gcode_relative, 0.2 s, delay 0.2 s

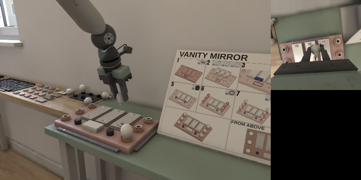R 524 292 825, 22 23 -95, 72 -70 0, 33. Base. Camera 489 -390 1061, 12 95 -30, 99 -13 -1

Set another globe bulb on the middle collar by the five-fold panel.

G91 G1 X16.6 Y-40.0 Z-4.4 A0.0 B0.0 C0.0 S27.9
